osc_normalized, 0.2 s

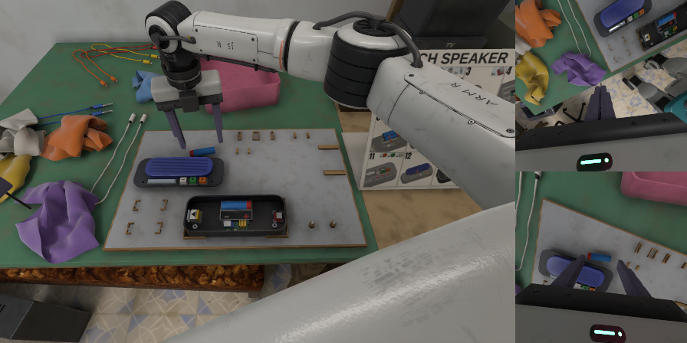R 579 -45 66, 0 0 -100, -14 -99 0, 79. L 435 245 228, 0 0 -100, -63 -78 0, 2. Base. Head -21 54. Camera 138 -26 513, 55 -21 -81, -35 -94 0

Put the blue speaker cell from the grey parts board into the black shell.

[-0.003, 0.002, -0.056, 0.000, 0.000, 0.000, -0.23, 0.000, 0.000, 0.000, 0.000, 0.000, 0.000, 1.00, 0.000, 0.000, 0.000, 0.000, 0.000]
